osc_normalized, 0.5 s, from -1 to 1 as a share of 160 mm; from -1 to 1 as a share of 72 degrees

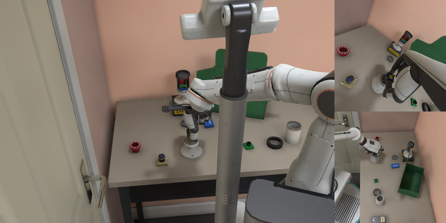R 329 371 82, 2 0 -100, 91 40 2, 14, tips 25 41 154, 25 90 156, 9 62 97, -14 58 86, -30 57 78. Base. Camera -612 58 854, 76 33 -56, 36 -93 -5

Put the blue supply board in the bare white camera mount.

[0.000, -0.003, -0.076, 0.000, 0.000, 0.000, 0.83, 0.000, 0.000, 0.000, 0.000, 0.000, 0.000, 0.000, 0.000, 0.000, 0.000, 0.000, 0.000, 0.000, 0.000, 0.000, 0.000, 0.000, 0.000]
